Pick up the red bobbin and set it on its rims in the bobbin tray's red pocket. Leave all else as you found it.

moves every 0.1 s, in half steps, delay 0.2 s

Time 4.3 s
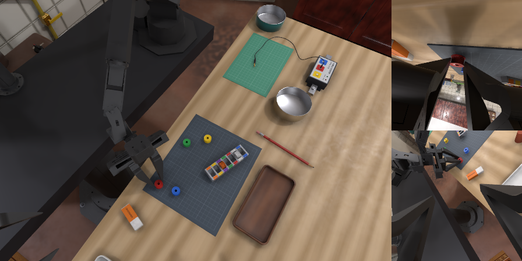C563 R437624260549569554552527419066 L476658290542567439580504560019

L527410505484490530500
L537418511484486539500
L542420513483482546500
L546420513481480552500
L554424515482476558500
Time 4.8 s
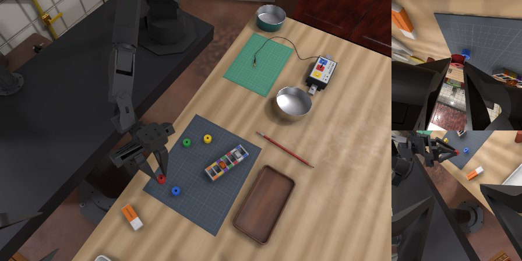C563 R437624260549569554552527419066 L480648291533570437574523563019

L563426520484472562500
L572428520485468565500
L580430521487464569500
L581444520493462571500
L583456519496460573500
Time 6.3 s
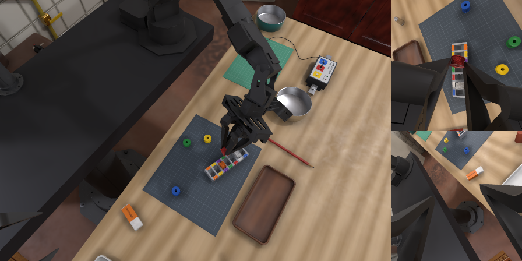C563 R437624260549569554552527419066 L521644306467581451456533584019

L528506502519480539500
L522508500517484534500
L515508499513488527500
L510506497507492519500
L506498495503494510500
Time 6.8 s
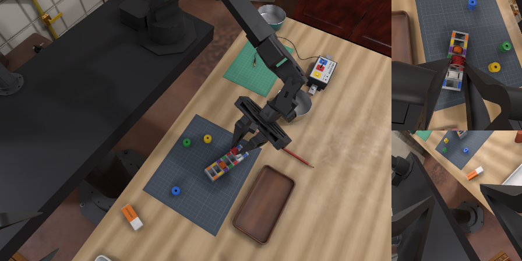C563 R437624260549569554552527419066 L526649308452577458439505579019

hold
hold
hold
L502492490
L500500487
L498508483
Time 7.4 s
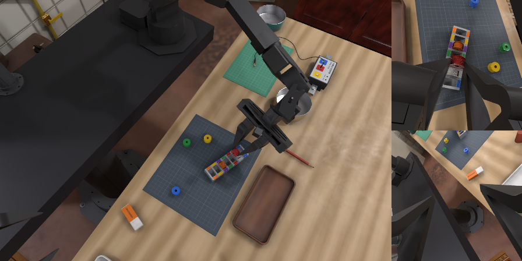C563 R437624260549569554552527419066 L527651309449576459437499578019

L497510481495502498500
L496504484
hold
hold
hold
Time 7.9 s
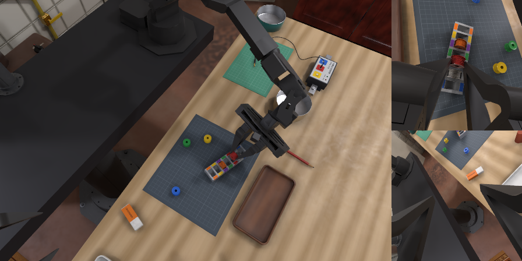C563 R437624260549569554552527419066 L526655308448576460438499578019

L502486490498498496500
L503488492
L503490492501498497500
L501490493
L501492493
L500492491497502499500
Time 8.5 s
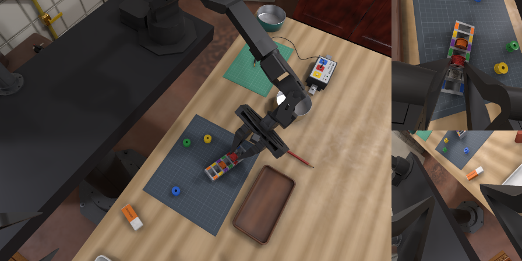C563 R437624260549569554552527419066 L526656307449576460437498577019

hold
hold
L501486493495502498500
hold
hold
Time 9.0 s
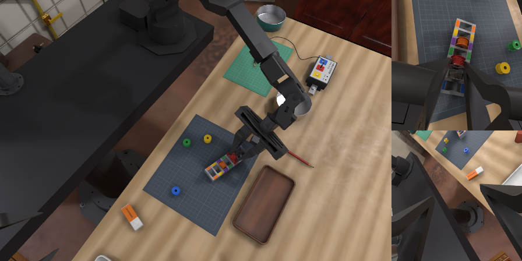C563 R437624260549569554552527419066 L526657307449576461437497578019

L501486497496504497500
L500488500496506496500
L498488501496508496500
hold
hold
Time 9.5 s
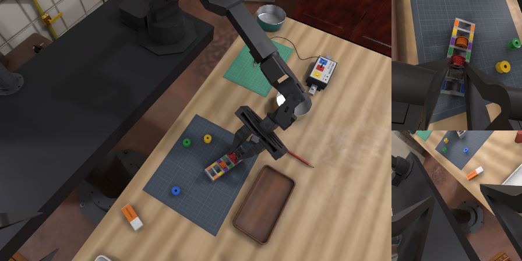C563 R437624260549569554552527419066 L526657308449577462439499579019

hold
hold
L499486498499500498510
L499486498499500498507
L500482496497500499500
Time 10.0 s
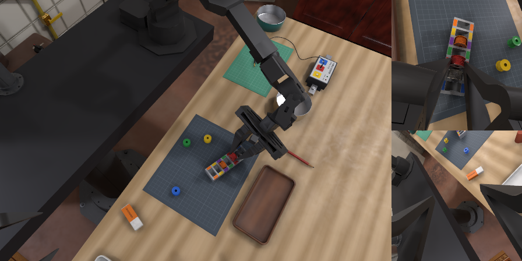C563 R437624260549569554552527419066 L526657308449577462440499580029

L501460493494502496500
L505434491489502492508
L508406489488500493500
L515378490488498493506
L524360499
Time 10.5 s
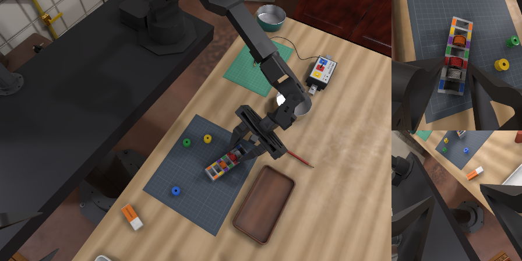C563 R437624260549569554552527419066 L526654308449577462440499580039

L536360514490498494507
L549368527
L556380537492498493503
L554398538
L547418532
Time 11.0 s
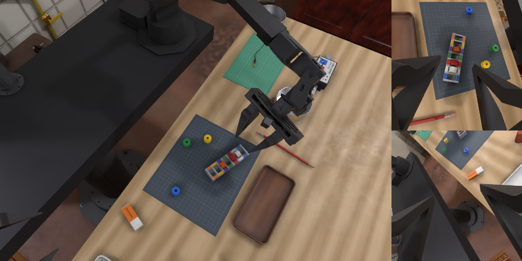C563 R437624260549569554552527419066 L532638311449577461439500580050

L530436521
L515446508493502495500
hold
hold
hold
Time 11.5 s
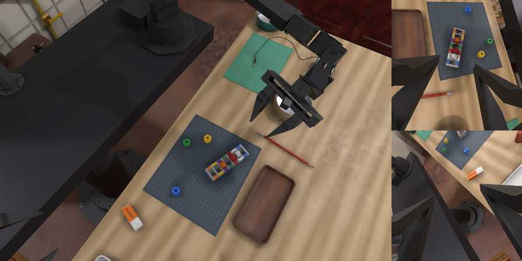C563 R437624260549569554552527419066 L538632316449577461439500579050

L501468497
hold
hold
hold
hold
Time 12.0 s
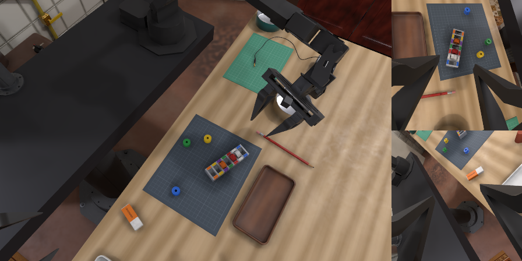C563 R437624260549569554552527419066 L538631316449577461439500580050

hold
hold
hold
hold
hold
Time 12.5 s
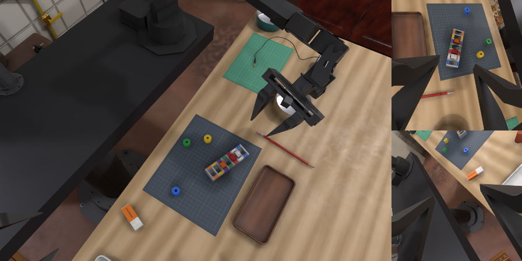C563 R437624260549569554552527419066 L538631316449577461439500580050

done
